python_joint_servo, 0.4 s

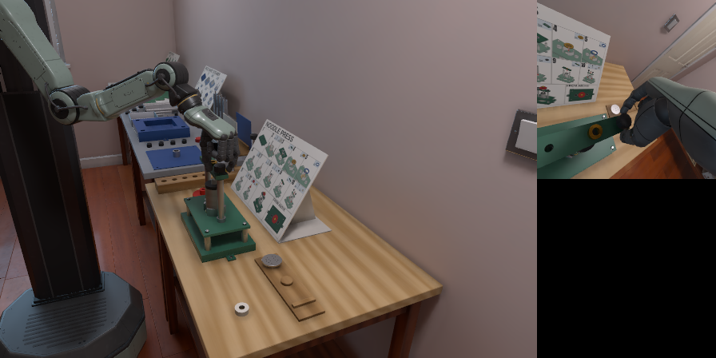R joints -51 27 87 -5 -76 4, 503 524 1012, 4 -2 -100, 70 72 2, 17, tips 9 31 149, 30 81 150, 8 54 83, -14 51 74. Torso joints 765. Base. Camera 1431 277 1397, -84 36 -40, 38 93 3
arm.servo_j([-0.894, 0.474, 1.518, -0.094, -1.334, 0.072])
arm.gripper.move(0.017)
arm.move_thumb(0.009, 0.031, 0.149)
arm.move_index(0.030, 0.081, 0.150)
arm.move_middle(0.008, 0.054, 0.083)
arm.move_ring(-0.014, 0.051, 0.074)
torso.move(0.765)
base.move(0.000, 0.000, 0.000)

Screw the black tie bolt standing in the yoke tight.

arm.gripper.move(0.000)
arm.move_thumb(0.008, 0.050, 0.148)
arm.move_index(0.033, 0.061, 0.147)
